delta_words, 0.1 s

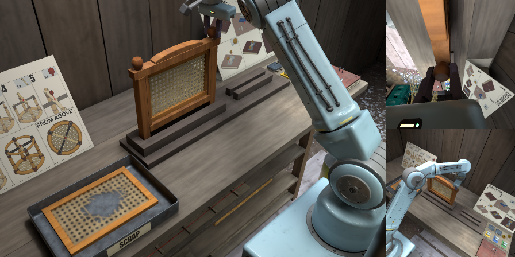R 49 470 1055, -1 100 0, -80 -1 61, 29. Base. Camera 779, 0 63 78, 100 0 0

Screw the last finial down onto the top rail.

R right 5 down 1 away 4 cw 29 close 28 B500500500
